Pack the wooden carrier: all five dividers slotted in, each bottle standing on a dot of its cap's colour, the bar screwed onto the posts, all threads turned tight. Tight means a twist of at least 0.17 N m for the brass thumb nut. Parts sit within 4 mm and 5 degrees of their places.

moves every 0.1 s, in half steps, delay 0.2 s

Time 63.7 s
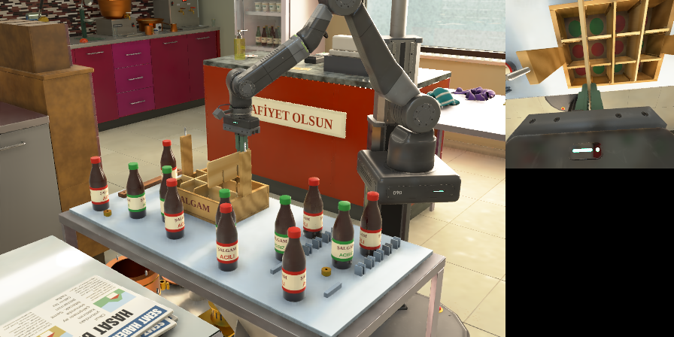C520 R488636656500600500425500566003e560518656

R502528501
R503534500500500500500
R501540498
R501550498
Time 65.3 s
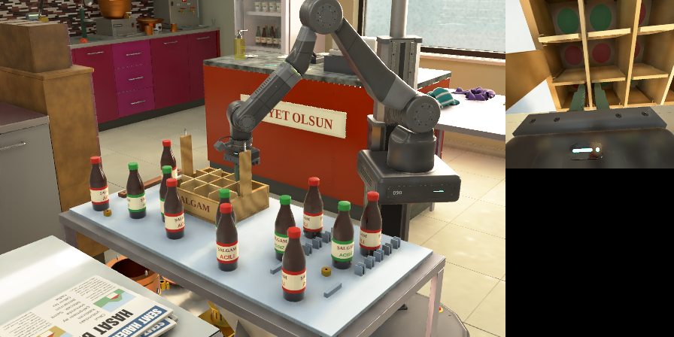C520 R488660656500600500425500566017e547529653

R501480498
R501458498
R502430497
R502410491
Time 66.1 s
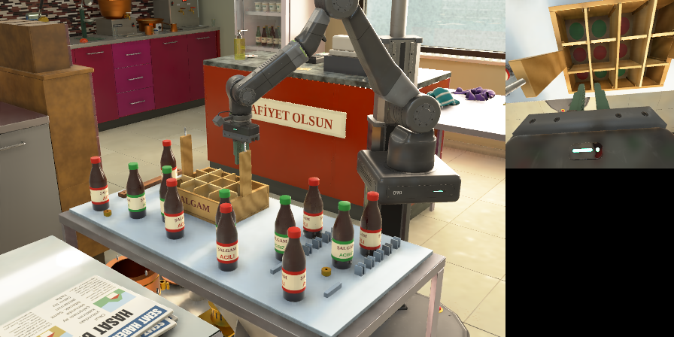C520 R488638653500600499425500566017e557520654

R500398470500504500500
R498404466
R496428452500504497500
R493456435500506497500
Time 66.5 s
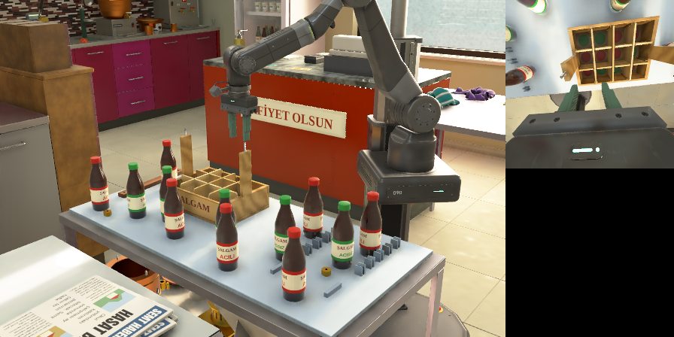C520 R487615647499600500427500568044e568512654

R492488417500508500500
R490510403500508500500
R489522397500508500500
R488524394500510500500
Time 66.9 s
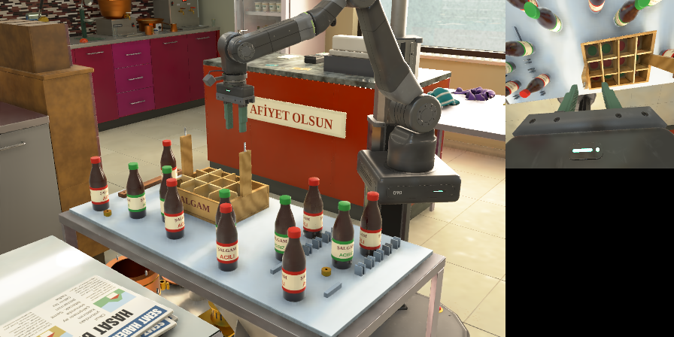C520 R485608631500600500430500571044e569512650

R490522396499510502500
R490522396499510502500
R489524397500510500500
R489528400500508500500
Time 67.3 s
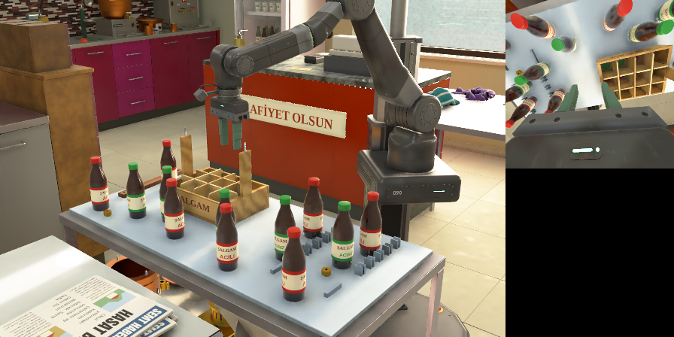C520 R482613608500600500435500576044e564519638

R492540417499506502500
R495550436499506502500
R496550462
R499542482498502499500
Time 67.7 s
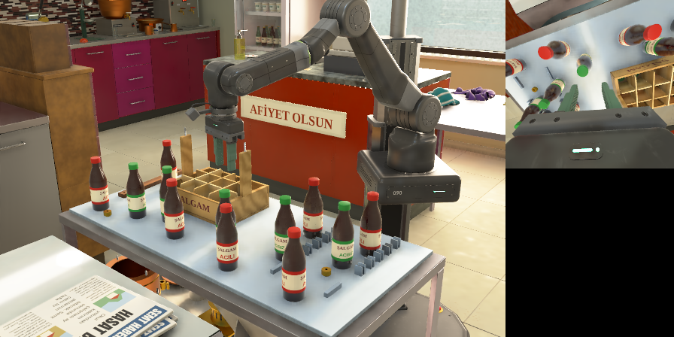C520 R480621588500600501440500580044e559529626

R501522496
hold
hold
hold
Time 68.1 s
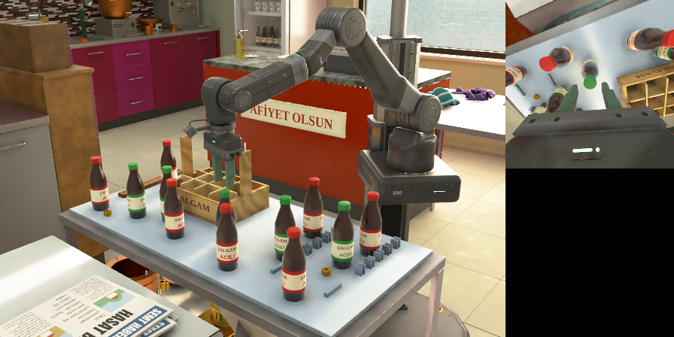C520 R479628583501600500441500581044e556535621

hold
hold
R502498504
hold
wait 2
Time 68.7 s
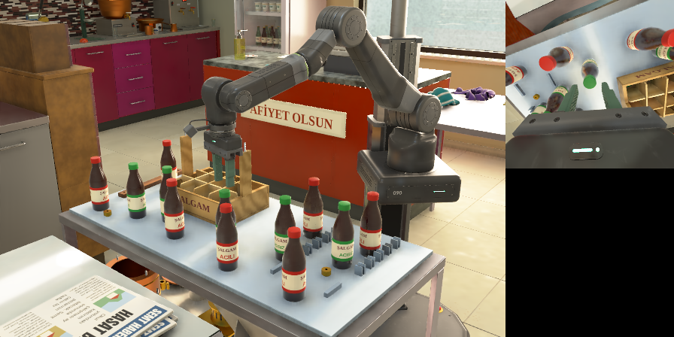C520 R479628584501600500441500581044e556534621

R502510501
R502522501500500503500
R502530501
R503530500
R502530501
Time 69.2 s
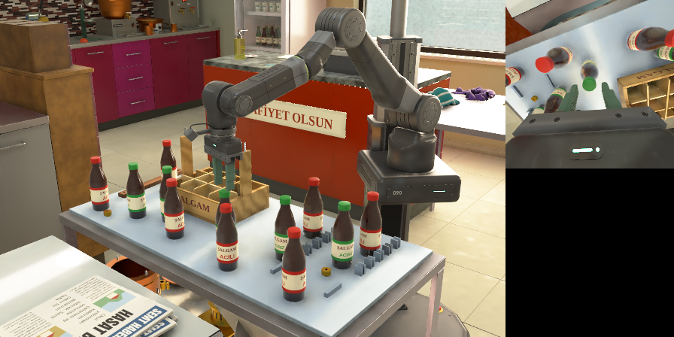C520 R479632584499600500441500581044e556535621

R502524501
R503512502
R502502501
R502498501
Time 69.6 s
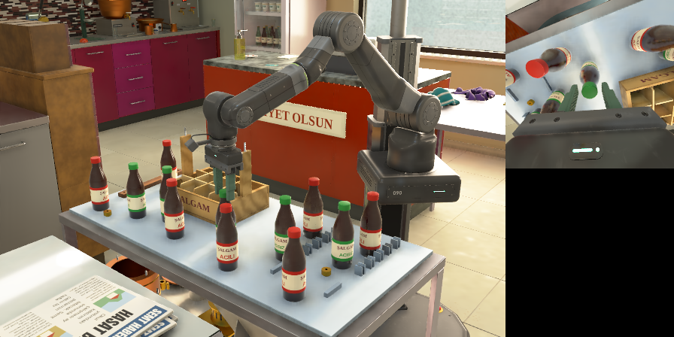C520 R479638584500600500441500581044e555538619

hold
R502498501500500500460
R502498501500500500460
R503498502500500500460
hold
R502498501500500500461
hold
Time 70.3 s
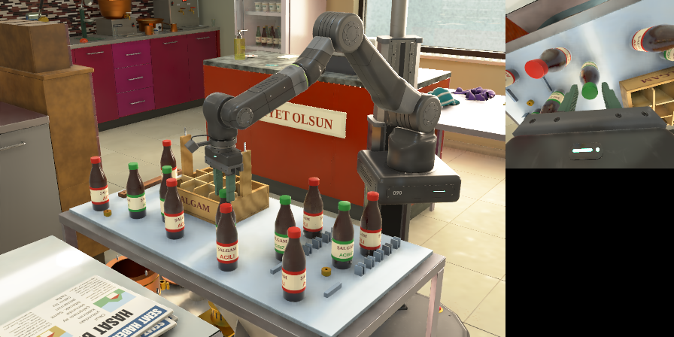C520 R479638584500600500441500581038e554538619

R502494501
R502480501
R502458504
R502430511
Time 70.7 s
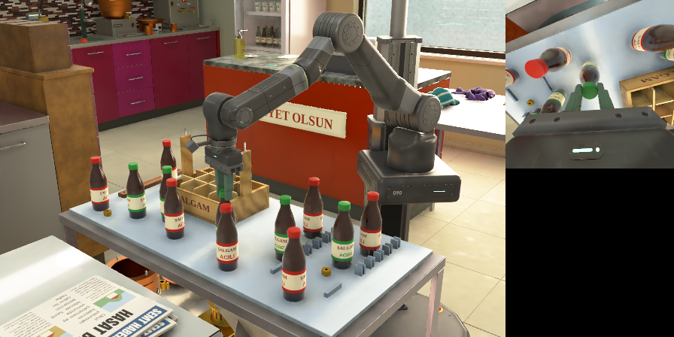C520 R479638584500600500441500581027e554538619

R499412524
R497416548
R495432574500502500500
R494448592
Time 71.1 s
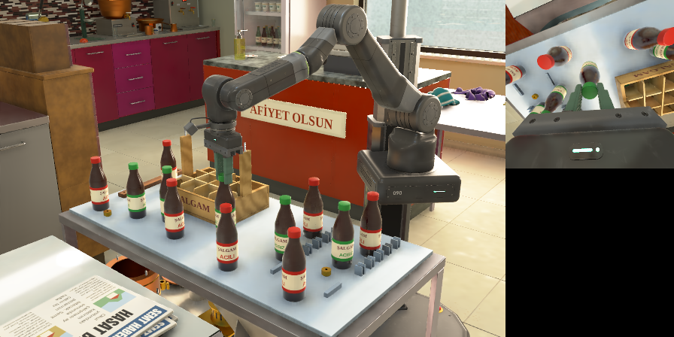C520 R479625586500600500441499581027e557532623

R494460602
R493470607500502500500
R492474608
R492478608
